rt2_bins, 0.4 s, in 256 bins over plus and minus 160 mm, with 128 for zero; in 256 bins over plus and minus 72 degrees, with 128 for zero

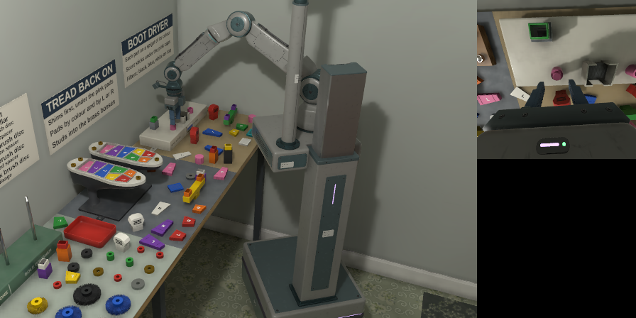R 385 504 103, 0 0 -100, 85 -53 0, 48. Base. Camera -1683 783 1174, 82 -23 -52, -25 -97 3

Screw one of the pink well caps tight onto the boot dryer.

0 70 91 127 128 128 165 128 128 128 128
